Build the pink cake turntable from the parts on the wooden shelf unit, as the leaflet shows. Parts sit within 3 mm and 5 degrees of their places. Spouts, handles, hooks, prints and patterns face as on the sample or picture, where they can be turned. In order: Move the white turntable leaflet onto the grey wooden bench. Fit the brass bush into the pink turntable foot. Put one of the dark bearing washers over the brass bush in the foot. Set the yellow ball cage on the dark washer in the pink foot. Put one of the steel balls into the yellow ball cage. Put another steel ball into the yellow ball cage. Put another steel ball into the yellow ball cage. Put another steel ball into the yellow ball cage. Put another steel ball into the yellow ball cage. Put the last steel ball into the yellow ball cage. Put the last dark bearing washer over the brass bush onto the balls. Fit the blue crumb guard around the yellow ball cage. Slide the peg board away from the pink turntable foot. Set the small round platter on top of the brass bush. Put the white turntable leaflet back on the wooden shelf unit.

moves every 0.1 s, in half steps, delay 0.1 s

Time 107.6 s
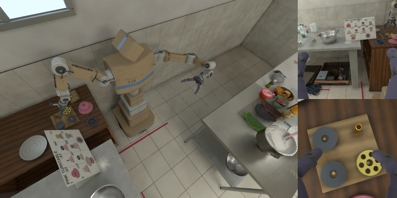C558 R325773383450584481465500594083t500450646i500549647e373662412 L603714421421507439439505579126t500575646i500426647e617710502

R450498512498500506500e486514512
hold
hold
hold
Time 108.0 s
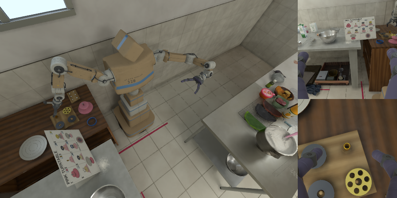C558 R317773384447582480464500593083t500450646i500549647e371664414 L603714421421507439439505579126t500575646i500426647e617710502

hold
R499498502
R497498498500498500500 B501501499
R496498495 B502502497
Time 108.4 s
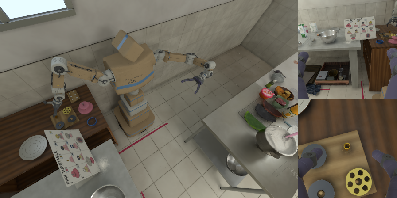C558 R317773384447582480464500593083t500450646i500549647e371664414 L603714421421507439439505579126t500575646i500426647e617710502

R497498490500498500500 B502504495
R497498488500498500500 B503505493
R495498486500496500500 B504506492
R494496481 B505507491
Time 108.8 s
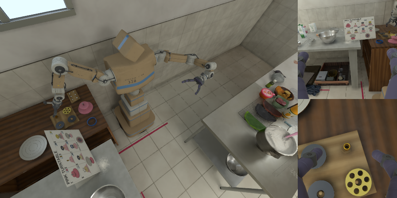C558 R317773385447582480464500593083t500450646i500549647e372664415 L604714419420507440440505580126t500575646i500426647e620710499

R492496477500496500500 B506508490
R492498474500494500500 B507509488
R491498471 B507510486
R492498470498494499500 B507511485
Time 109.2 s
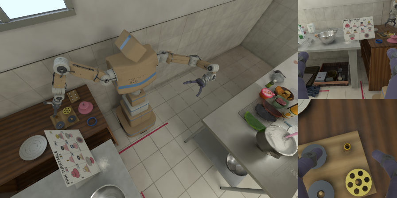C558 R317773384447582480464499593083t500450646i500549647e374666416 L607714414418507443443505582126t500575646i500426647e625710494

R490498469498494499500 B508512484
R490496464499494502500 B509513484
R491496463499494502500 B509513483
R489496462500492500500 B510513482
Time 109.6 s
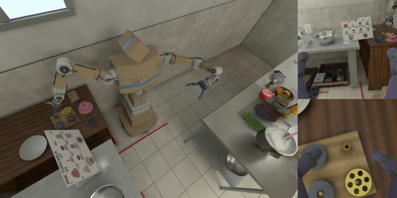C558 R317773384447582480464500593083t500450646i500549647e377668418 L610714408416507447447505585126t500575646i500426647e632710487

R488496462500492500500 B510513482
R487498459500492500500 B510514481
R488498461499492502500 B510515481
R488498461499492502500 B510515481
